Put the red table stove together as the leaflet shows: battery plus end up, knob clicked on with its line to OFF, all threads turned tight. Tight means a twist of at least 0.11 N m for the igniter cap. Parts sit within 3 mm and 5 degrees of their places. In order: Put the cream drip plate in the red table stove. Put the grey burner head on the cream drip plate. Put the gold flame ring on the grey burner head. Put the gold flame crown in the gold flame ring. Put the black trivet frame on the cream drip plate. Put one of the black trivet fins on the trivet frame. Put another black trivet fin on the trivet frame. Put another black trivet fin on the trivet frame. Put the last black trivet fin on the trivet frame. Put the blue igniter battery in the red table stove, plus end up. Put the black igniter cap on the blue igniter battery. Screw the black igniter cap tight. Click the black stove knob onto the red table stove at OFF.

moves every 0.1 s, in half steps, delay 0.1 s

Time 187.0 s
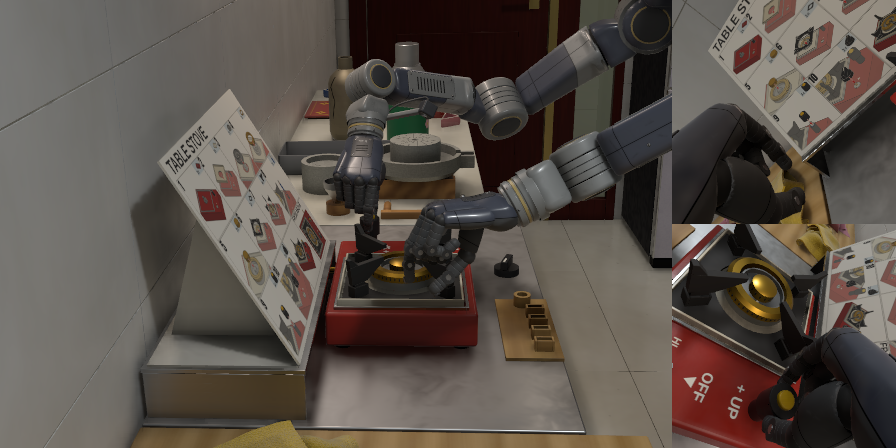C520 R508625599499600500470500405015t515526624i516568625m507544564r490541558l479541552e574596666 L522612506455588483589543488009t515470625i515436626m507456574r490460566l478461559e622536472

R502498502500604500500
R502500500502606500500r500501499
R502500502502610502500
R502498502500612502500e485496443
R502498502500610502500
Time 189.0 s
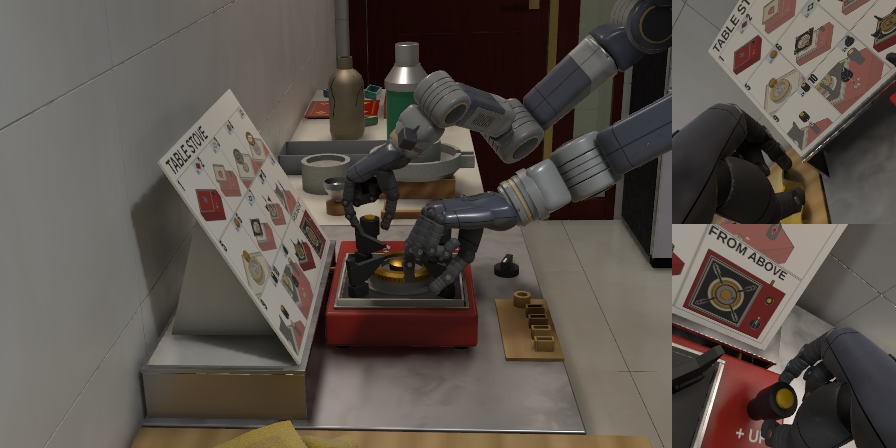C520 R508625599499600502402499517024t514521624i516575626m507544566r490542557l478542552e578604656 L522612506455588483589543488009t515470625i515436626m507456574r490460566l478461559e622536472

R502498502498410500500m499500506r500500504l501498505
R502500502498408500500i499500500r500500503
R502500502498408498500m500501502r500500502l501499504
R502498502498410498500r500500502l500500502
R500496502498410500500m500500501r500500502
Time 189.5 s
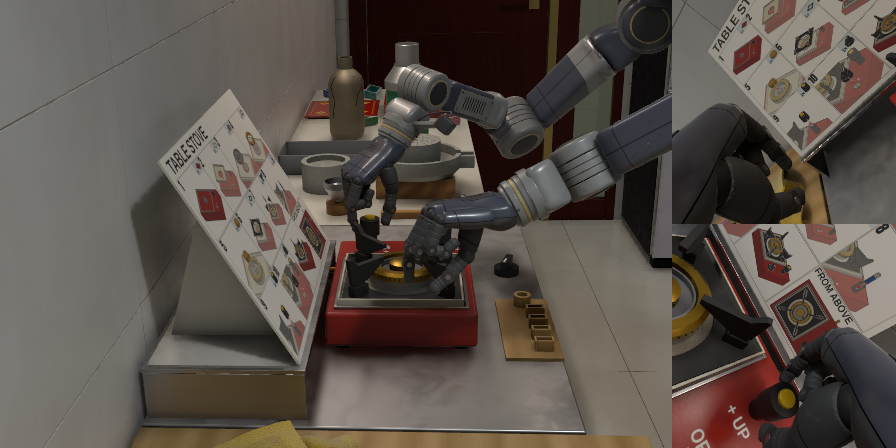C520 R509625599499600500417499444026t515519624i515575626m506544573r490541563l479539558e580604667 L522612506455588483589543488009t515470625i515436626m507456574r490460566l478461559e622536472

R500498502498412500500r500500502l500500501
R502496500498442500500
R502496500498478500500
hold
hold
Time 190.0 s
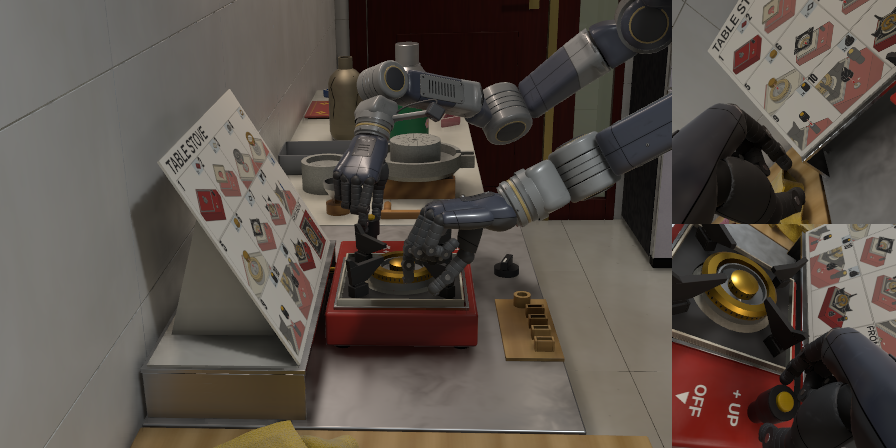C520 R508625599499600499463499407026t515519624i515575626m506544574r490541566l479539560e575597667 L522612506455588483589543488009t515470625i515436626m507456574r490460566l478461559e622536472

Rt500503500i500496500
Rt500511500i500494500
Rt500510500i500494500
Rt500504500i500494500
Rt500501500
